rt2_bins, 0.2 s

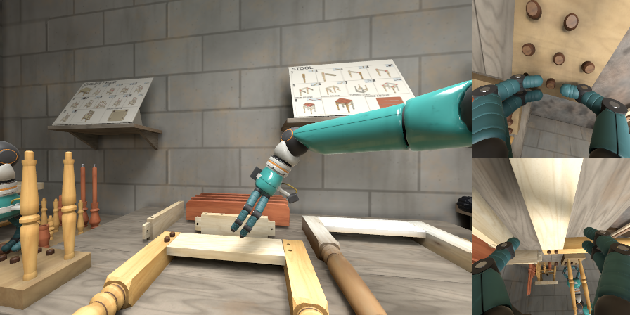R 622 95 797, -4 54 -84, -100 -7 0, 97, tips 0 -58 145, 12 56 147, -12 57 147. L 460 639 726, 7 6 -100, -96 -25 -8, 23, tips 0 21 130, 12 -19 131, -12 -19 131. Base. Head 12 0. Camera 181 19 959, 98 21 -1, 21 -98 0

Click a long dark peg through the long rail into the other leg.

0 128 128 128 128 128 128 56 128 128 128 128 128 128 128 128 128 128 128 121 128 128 128 208 128 128 128 128 128 128 128 128 128 128 128 128 128 128
